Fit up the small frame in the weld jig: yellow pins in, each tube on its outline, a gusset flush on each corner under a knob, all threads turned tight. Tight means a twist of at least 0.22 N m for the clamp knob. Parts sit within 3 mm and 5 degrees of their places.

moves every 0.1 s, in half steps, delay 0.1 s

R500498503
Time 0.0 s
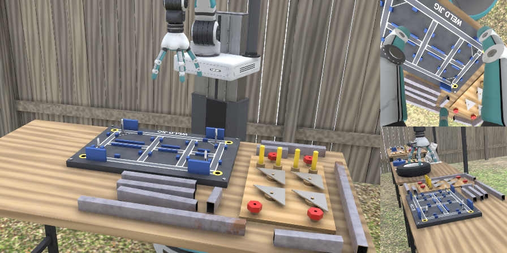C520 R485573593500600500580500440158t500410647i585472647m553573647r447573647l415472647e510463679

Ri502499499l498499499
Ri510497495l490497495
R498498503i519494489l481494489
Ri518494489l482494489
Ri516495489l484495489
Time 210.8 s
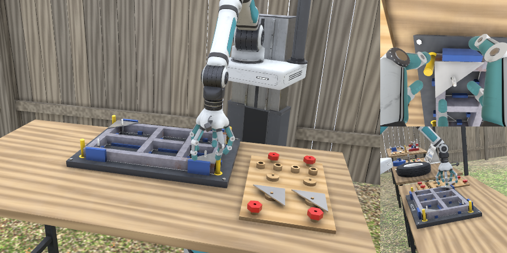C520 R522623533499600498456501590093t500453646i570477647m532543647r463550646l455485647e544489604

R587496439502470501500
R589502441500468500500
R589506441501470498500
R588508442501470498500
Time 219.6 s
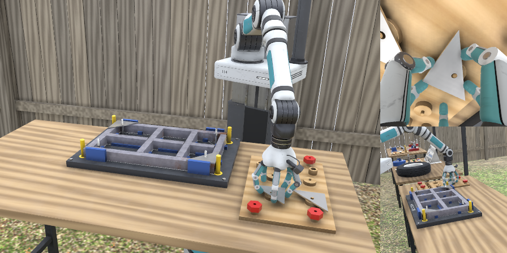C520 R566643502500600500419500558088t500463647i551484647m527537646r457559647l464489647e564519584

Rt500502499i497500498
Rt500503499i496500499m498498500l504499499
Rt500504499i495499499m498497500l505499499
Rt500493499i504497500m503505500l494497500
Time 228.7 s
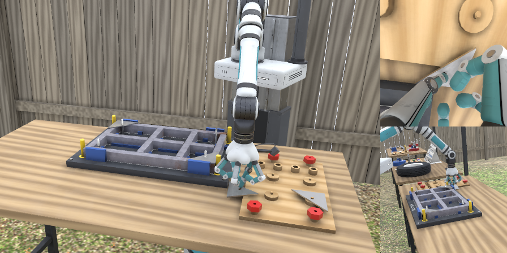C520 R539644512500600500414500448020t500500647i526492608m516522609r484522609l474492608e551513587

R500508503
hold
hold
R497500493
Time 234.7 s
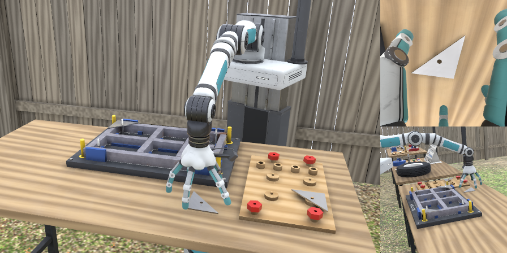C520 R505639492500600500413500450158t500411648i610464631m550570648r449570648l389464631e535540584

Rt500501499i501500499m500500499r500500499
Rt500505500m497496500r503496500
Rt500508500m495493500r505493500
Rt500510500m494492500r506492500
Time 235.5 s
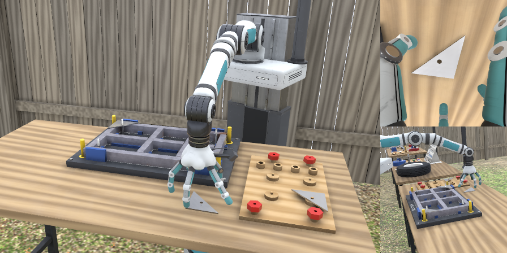C520 R505639492500600500413500450129t500426647i610464632m542558647r457558647l387463629e535540584

Rt500506500m493491500r507491500
Rt500507500m493491500r507491500
Rt500508500m493491500r507491500
Rt500508500m493491500r507491500
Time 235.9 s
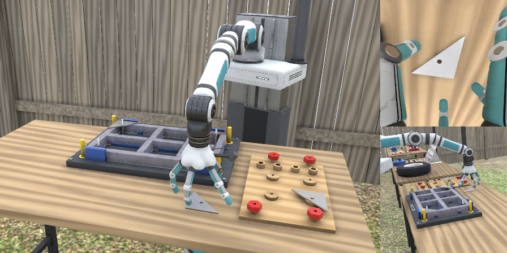C520 R505639492500600500413500450106t500434647i610464632m534547647r465547647l387463629e535540584

Rt500509500m493491500r507491500
Rt500508499m493491497r507491497
Rt500508499m493490493r507490493
Rt500509500m497496498r503496498
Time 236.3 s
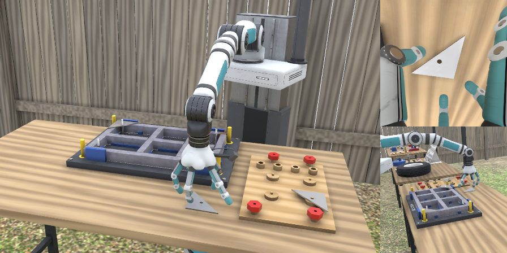C520 R505639492500600500413500450081t500444647i610464632m526536645r474536645l387463629e535540584

Rt500510500m498497497r502497497
Rt500511496m499498497r501498497
Rt500509495m500499499r501499499
Rt500509499i501499499m496494496r505494496l501500501
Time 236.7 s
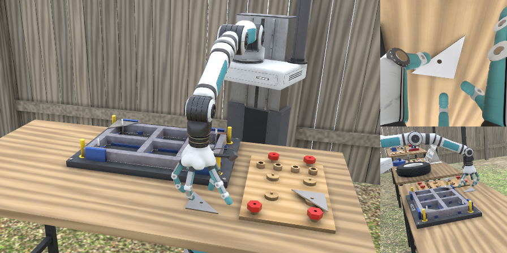C520 R505639492500600500413500450063t500459643i610464632m523531641r477531641l387463629e535540584

Rt500501499i503499497m500500499r500500499l500500499
Rt500501499m499500500r500499500
Rt500509495i500500499m496495498r503495498l502501501
Rt500499499i502499498m501501500r499501500l498499498
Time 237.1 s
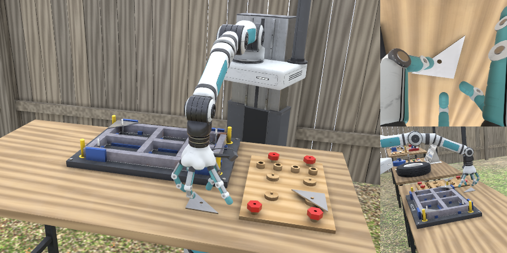C520 R505639492500600500413500450059t500462642i611464631m521530640r478530640l390464632e535540584

Rt500500499i502499498m501500500r500500499
Rt500496499i504499496m503504501r497504501l494498494
R499498504t500499499l496499496
R499500504
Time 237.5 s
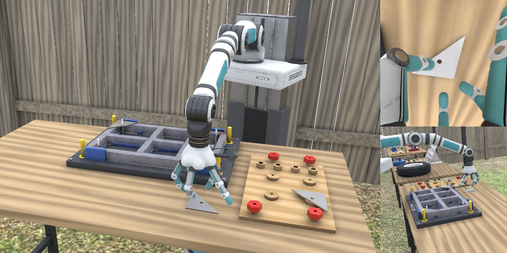C520 R505639492500600500413500450058t500463640i611464631m522530639r478530639l389464631e535540584

Ri504499497l497499497
R500500503
Ri502499498
hold
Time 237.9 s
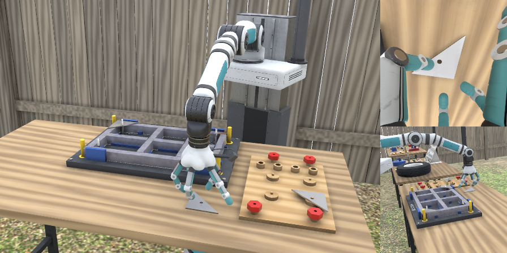C520 R505639492500600500413500450060t500462640i613464629m522531640r477531639l389464631e535541584

R500498503
R499500504
R499502504
hold
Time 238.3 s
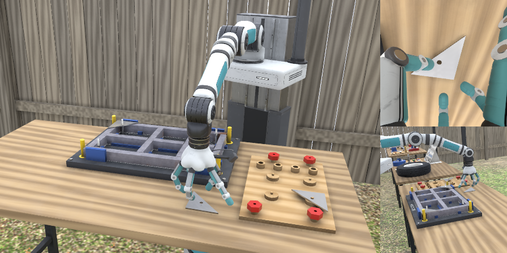C520 R505640492500600500413500450060t500462640i613463629m522531640r477531639l389464631e535542584

R500500503
R502502504
R501502506
R499502504
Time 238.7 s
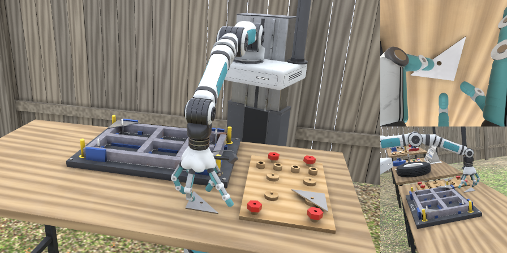C520 R505641492500600500413500450060t500462640i613463629m522531640r477531639l389464631e535542583

hold
R500502503
R500502503
R499502504
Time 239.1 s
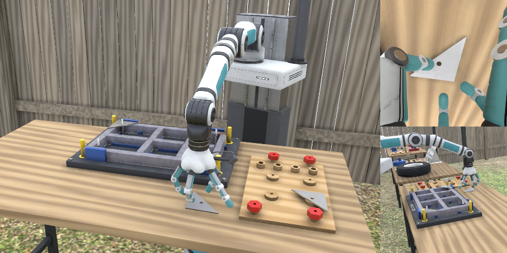C520 R505642492500600500413500450060t500462640i613463629m522531640r477531639l389464631e535543583

R499500504
R499502504
R500502503
R500500503
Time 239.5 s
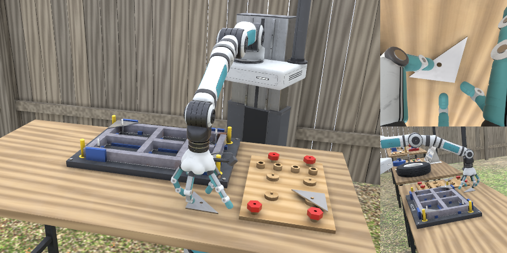C520 R505643492500600500413500450060t500462640i613463629m522531640r477531639l389464631e535544583

R502500504
R501500506500502497500
R499500504
R498500503500500500500
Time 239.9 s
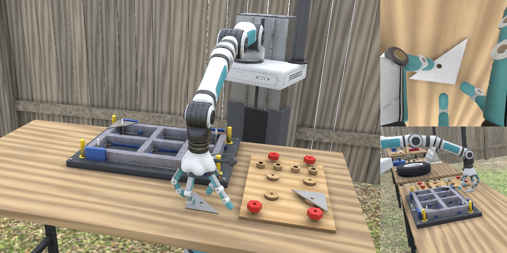C520 R505643492501600500413501451060t500462640i613463629m522531640r477531639l389464631e535545583

R500500503
R502500504
hold
R499500504
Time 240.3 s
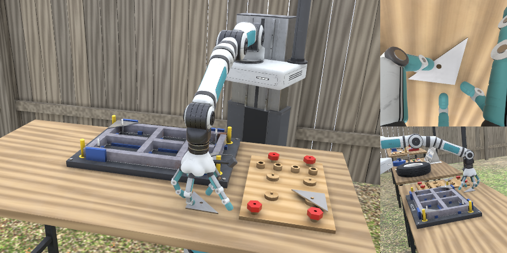C520 R505644492500600500413500451060t500462640i613463629m522531640r477531639l389464631e535545583

hold
hold
hold
R500498503
hold
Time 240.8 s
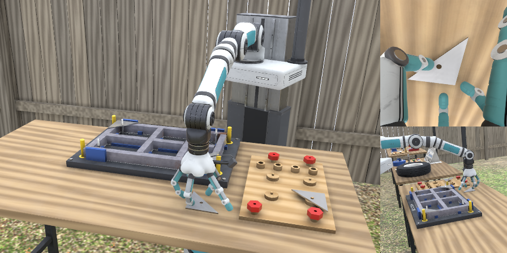C520 R505644492500600500413500451060t500462640i613463629m522531640r477531639l389464631e535546583

hold
hold
hold
R501498506
hold
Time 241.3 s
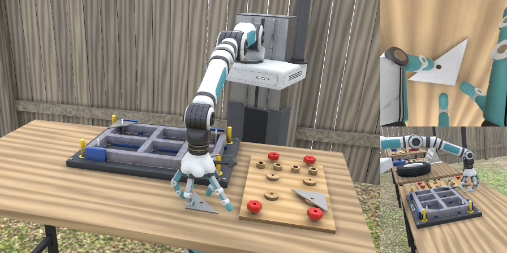C520 R505644492500600500413500451060t500462640i613463629m522531640r477531639l389464631e535546583

R501496506
hold
hold
hold
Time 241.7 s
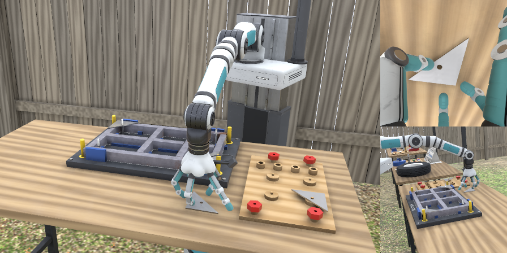C520 R505644492500600500413500451060t500462640i613463629m522531640r477531639l389464631e535545583

R500504503
R500512503
R499516504
R498514503499500502500
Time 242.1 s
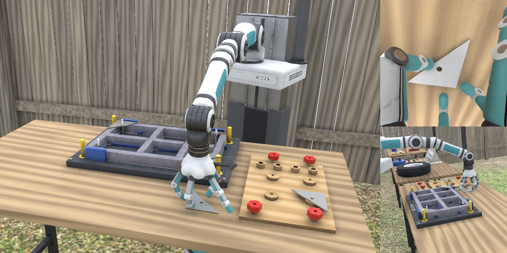C520 R505647492500600500413500451060t500462640i613463629m522531640r477531639l389464631e535548583

R499514504
R502512504
R500506503
hold
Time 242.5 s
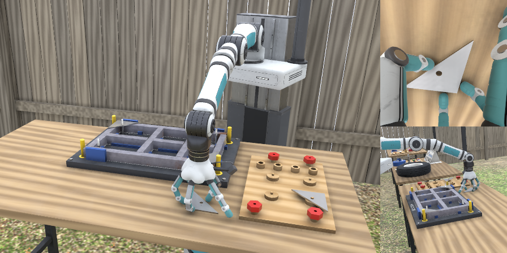C520 R505650492500600500413500451060t500462640i613463629m522531640r477531639l389464631e535550583

hold
hold
R499502504
R499506504
R499508504t500499500
